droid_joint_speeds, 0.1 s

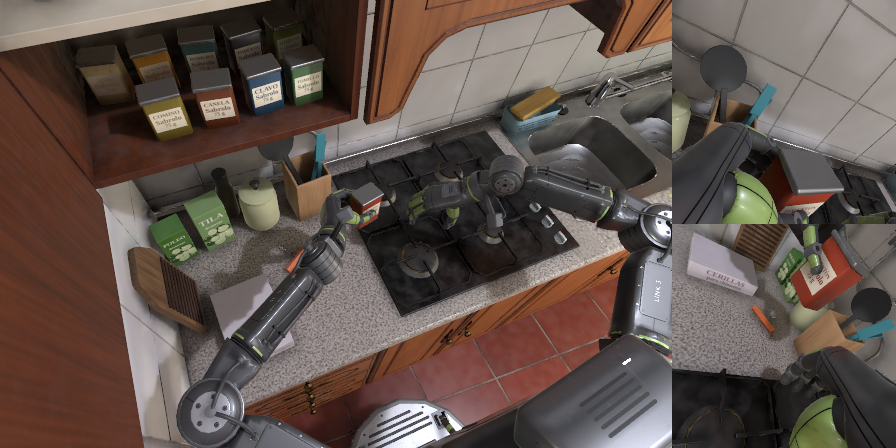R joints 109 46 -101 94 114 -53 -16, 527 -125 190, 3 5 -100, 50 86 6, 70, tips 15 4 125, 21 89 125, 4 89 125, -13 89 121, -28 92 108. L joints 110 46 -103 105 61 -28 123, 579 43 281, 18 -88 -44, -97 -23 5, 37, tips 16 -18 124, 21 -70 125, 4 -70 125, -13 -70 121, -28 -69 109. Torso joints 433. Camera 133 305 1015, 48 -22 -85, -37 -93 2

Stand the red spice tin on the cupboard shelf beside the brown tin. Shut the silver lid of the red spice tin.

[0.00, -0.01, 0.00, 0.00, 0.00, 0.00, 0.00, 0.28, 0.000, 0.000, 0.000, 0.000, 0.000, 0.000, 0.000, 0.000, 0.000, 0.000, 0.000, 0.000, 0.000, 0.000, 0.000, 0.51, -0.12, 0.11, 0.14, -0.06, -0.95, 0.68, 0.77, 0.000, 0.000, 0.000, 0.000, 0.000, 0.000, 0.000, 0.000, 0.000, 0.000, 0.000, 0.000, 0.000, 0.000, 0.000, 0.002]
